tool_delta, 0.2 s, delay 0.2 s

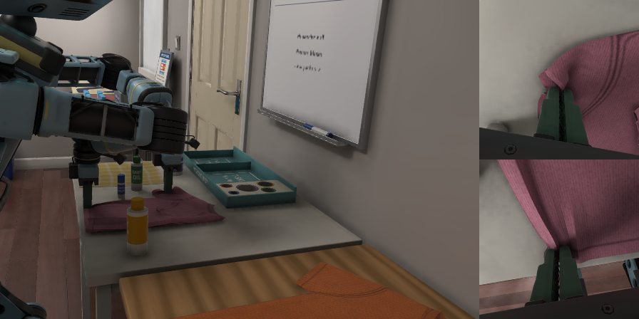R -376 453 1103, -3 100 3, 37 4 -93, 4. L -184 447 1246, 0 100 3, 37 3 -93, 3. Base. Camera 1248, 2 26 96, 100 -7 0

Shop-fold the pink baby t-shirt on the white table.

R500503492506500501502 L500513477506500500501 B500500500
